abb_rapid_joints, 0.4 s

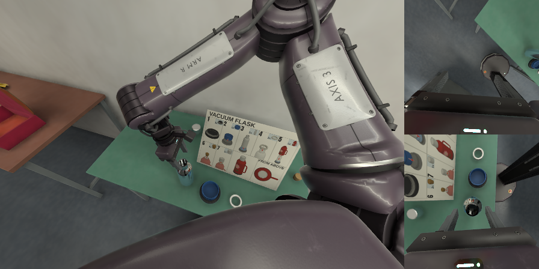R joints 122 2 -118 104 -70 34 -55, 376 -23 226, -13 -22 -97, -86 51 0, 64. L joints 10 146 -8 101 -84 55 94, 339 475 469, 0 0 -100, 0 -100 0, 110. Torso joints 775. Base. Head -18 52. Camera 126 -21 679, 58 -19 -79, -31 -95 0
T_ROB_R: MoveAbsJ [122.4,2.1,-118.0,104.0,-69.8,34.3,-54.7], vmax, fine, tool0;
T_ROB_R: g_MoveTo 63.6;
T_ROB_L: MoveAbsJ [10.2,146.1,-8.5,100.6,-84.2,55.1,93.8], vmax, fine, tool0;
T_ROB_L: g_MoveTo 110.0;
Set_torso [775.4];
Set_base [0.0,0.0,0.0];
Set_head [-17.9,52.0];

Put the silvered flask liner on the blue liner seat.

T_ROB_R: MoveAbsJ [120.6,1.5,-119.2,103.4,-68.8,33.0,-55.1], vmax, fine, tool0;
T_ROB_L: MoveAbsJ [10.1,146.1,-8.5,100.5,-84.1,55.1,93.8], vmax, fine, tool0;
Set_head [-17.8,52.0];
